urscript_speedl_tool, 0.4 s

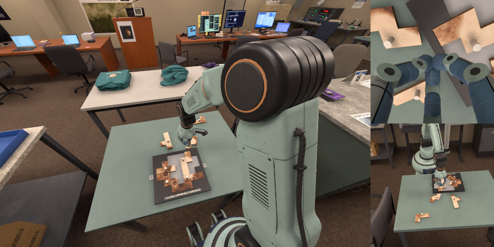R 8 568 406, 0 100 2, -71 1 -71, 0, tips 0 -7 147, 7 4 147, -6 4 147. Base. Camera 663, 0 71 70, 100 0 0

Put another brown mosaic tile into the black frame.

speedl(in_tool([-0.069, -0.113, 0.067, -0.02, 0.02, -0.11]), a=5)
rq_move(195)
set_thumb([0.000, -0.048, 0.002])
set_index([0.040, 0.023, 0.002])
set_middle([-0.044, 0.025, 0.003])
set_base([0.000, 0.000, 0.000])
